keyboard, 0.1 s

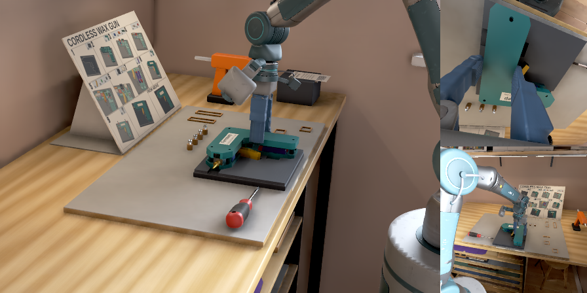R 111 556 1587, -3 99 -11, -28 -11 -95, 54. Base. Camera 628, 2 35 94, 100 -5 0

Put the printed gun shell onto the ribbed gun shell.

> f2 x9
